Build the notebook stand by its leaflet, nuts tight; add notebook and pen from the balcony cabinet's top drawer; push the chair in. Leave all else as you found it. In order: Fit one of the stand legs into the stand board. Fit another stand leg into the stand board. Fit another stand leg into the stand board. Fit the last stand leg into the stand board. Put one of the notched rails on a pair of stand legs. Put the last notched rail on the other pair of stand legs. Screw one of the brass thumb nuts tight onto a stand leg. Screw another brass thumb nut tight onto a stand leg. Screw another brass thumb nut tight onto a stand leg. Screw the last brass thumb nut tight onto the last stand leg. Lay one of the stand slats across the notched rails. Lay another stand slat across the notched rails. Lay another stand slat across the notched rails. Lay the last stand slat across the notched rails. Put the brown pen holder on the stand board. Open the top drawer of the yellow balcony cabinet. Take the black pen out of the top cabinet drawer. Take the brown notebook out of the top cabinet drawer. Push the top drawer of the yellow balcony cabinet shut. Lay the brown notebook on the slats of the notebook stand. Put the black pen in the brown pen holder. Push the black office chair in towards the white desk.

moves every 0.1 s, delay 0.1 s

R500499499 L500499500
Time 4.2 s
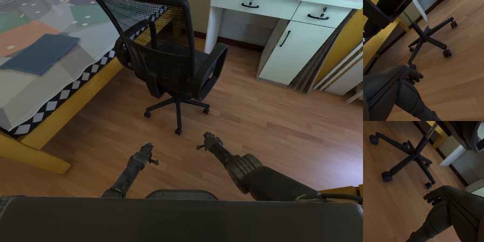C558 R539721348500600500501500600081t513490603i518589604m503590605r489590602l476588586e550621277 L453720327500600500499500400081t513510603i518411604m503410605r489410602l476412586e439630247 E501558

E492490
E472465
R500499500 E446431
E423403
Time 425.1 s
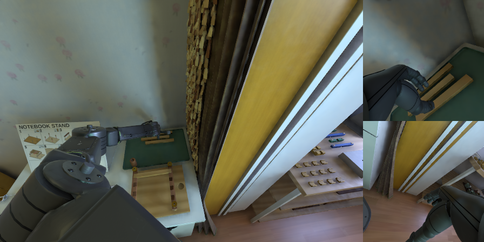C545 R578720230497600491531510595081t513490603i518589604m503590605r489590602l476588586e570618164 L463680399500600505514505401028t512481605i520441605m505441605r492467555l482468550e426598323 E535545

hold
R500503499
hold
hold
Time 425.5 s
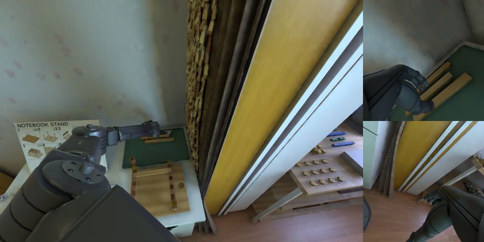C545 R578720230497600491531510595081t513490603i518589604m503590605r489590602l476588586e571617164 L463680399500600505514505401028t512481605i520441605m505441605r492467555l482468550e426597324 E535545

L499510503
L498521506500500501500
L498532507
L499534505
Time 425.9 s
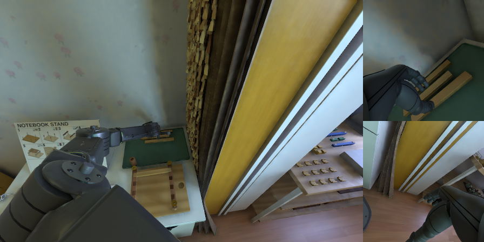C545 R578720230497600491531510595081t513490603i518589604m503590605r489590602l476588586e571617164 L463684401499600505514505401028t512481605i520441605m505441605r492467555l482468550e428599324 E535545

L500530502
L500523500
L500515498
L500509497
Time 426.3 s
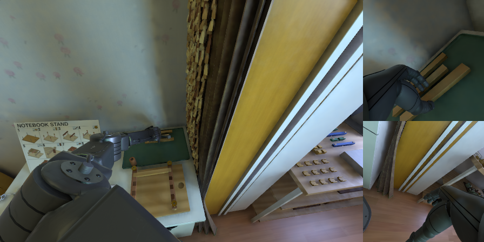C545 R578720230497600491531510595081t513490603i518589604m503590605r489590602l476588586e570617164 L462693402499600504514505401028t512481605i520441605m505441605r492467555l482468550e436605323 E535545

L500505495
L501503493
L501503495
L500503499
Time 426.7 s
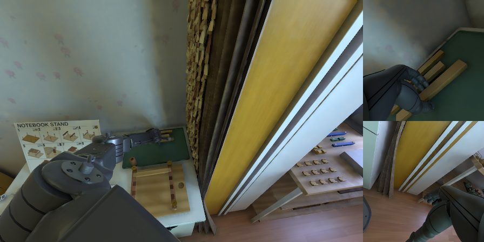C545 R578720230497600491531510595081t513490603i518589604m503590605r489590602l476588586e571617164 L463695400499600505514505401028t512481605i520441605m505441605r492467555l482468550e438606323 E535545

L500503500
hold
R500500500
hold
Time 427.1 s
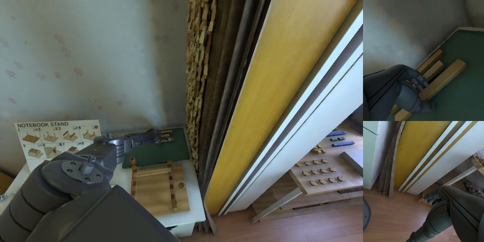C545 R578720231497600491531510595081t513490603i518589604m503590605r489590602l476588586e571617164 L463696401499600505514505401027t512481605i520440605m505442605r492467555l482468550e439607323 E535545

L499501500t501500499
hold
Lt501496499i499503500m500502500
Lt500496500i499505500m500504500
hold
Lt500497500i500505500m500504500
Lt500497500i500505500m500504500
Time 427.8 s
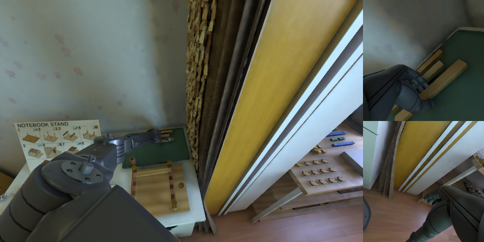C545 R578720231497600491531510595081t513490603i518589604m503590605r489590602l476588586e571617164 L463696401499600505514505401020t513477604i520444605m505445605r492467555l482468550e439607323 E535545

Lt500501500i500505500m500504500
Lt500498500i500501500m500500499
Lt501491498i500503499m500502499r500499498l500499499
Lt502483495i499505497m500504498r500500497l501500498
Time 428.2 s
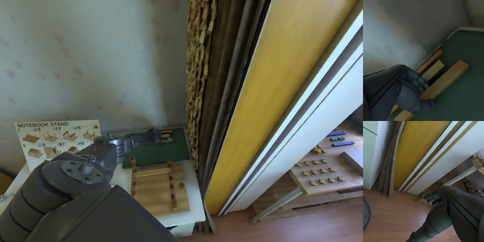C545 R578720231497600491531510595081t513490603i518589604m503590605r489590602l476588586e571617164 L463696401499600505514505401018t513478604i520448606m505448605r492467555l482468550e439607323 E535545

Li499506497m500505498
Lt501484495i499508497m500507498r500500498l501500498
Li499509498r500500498l501500498
Lr500500498
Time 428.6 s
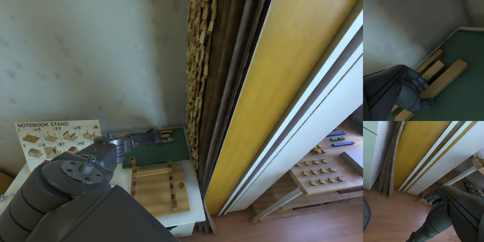C545 R578720231497600491531510595081t513490603i518589604m503590605r489590602l476588586e571617164 L463696401499600505514505401015t513475604i520447605m505447604r492467553l483467548e439607323 E535545

Lr500500498l500500498
hold
Lr500500498l500500498
hold
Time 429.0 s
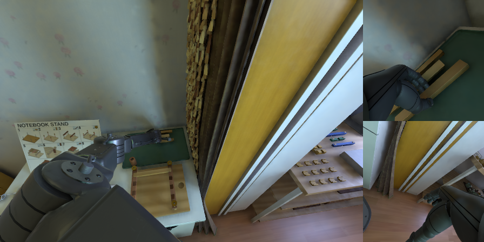C545 R578720231497600491531510595081t513490603i518589604m503590605r489590602l476588586e571617164 L462696401499600505514505401015t513476604i520448605m506448605r492467550l482467545e439607323 E535545

L500499499
L500488499r500499499l500499499
L500476500
L500463500
L499456499
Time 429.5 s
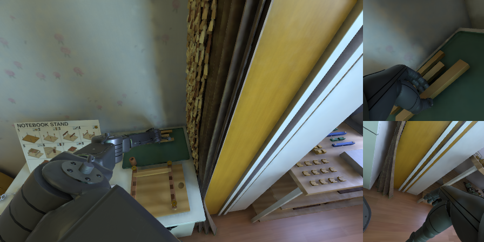C545 R578720230497600491531510595081t513490603i518589604m503590605r489590602l476588586e570617164 L463694400499600505515505401015t512475604i520448605m506448605r492466548l482467544e436606322 E535545

L499453498t502484495m499507497r500499499l500499499
L500452496e471471505
L500455485
L500460470
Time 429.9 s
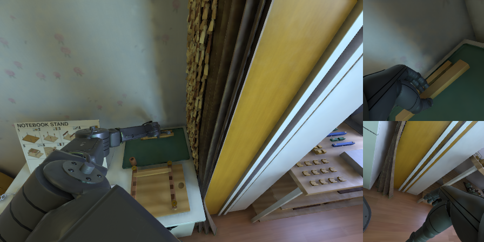C545 R578720230497600491531510595081t513490603i518589604m503590605r489590602l476588586e571617164 L463680401499600505515505401015t512475604i520448605m505448605r492465548l482466543e427598323 E535545

L500472449r499499499l500499500
L500483433
L501493422499499500500
L501497417
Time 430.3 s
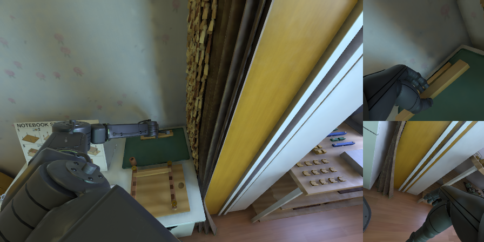C545 R578720230497600491531510595081t513490603i518589604m503590605r489590602l476588586e571617164 L463670388498600505514506401015t513475604i520448605m505448605r491464547l482465543e415590321 E535545

L501499415
L501500415
L501500415499499499500
L501500417
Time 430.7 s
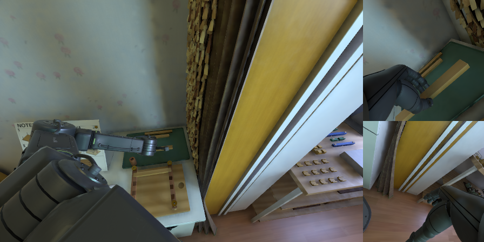C545 R578720231497600491531510595081t513490603i518589604m503590605r489590602l476588586e571617164 L463669363498600505515506401015t513475604i520448605m505448605r491464547l481464543e408585317 E535545

L501499429
L501499444e497503494
L501500460
L501500471
